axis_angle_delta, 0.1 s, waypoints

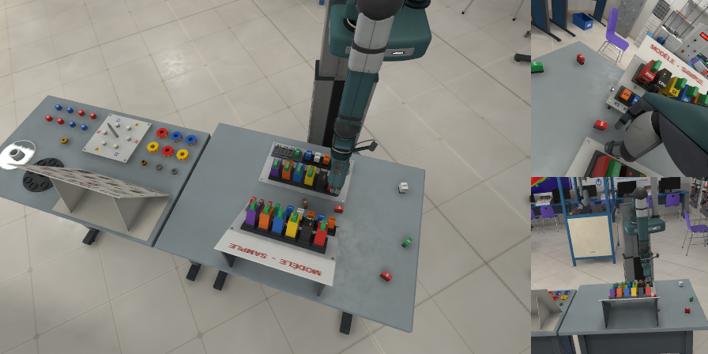R 492 -34 110, -13 18 -98, 92 -34 -18, 15, tips 15 26 124, 15 67 125, 6 44 74. Base. Camera 1026 -186 1044, -51 -10 -86, -11 99 -5

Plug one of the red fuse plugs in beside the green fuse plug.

position: 2.6 0.9 -2.2; rotation: -0.45 -0.41 0.80 16.3; gripper: 1.4; thumb: 0.0 0.1 -0.1; index: 0.0 0.1 -0.1; middle: 0.0 0.0 0.1
base: 0.0 0.0 0.0
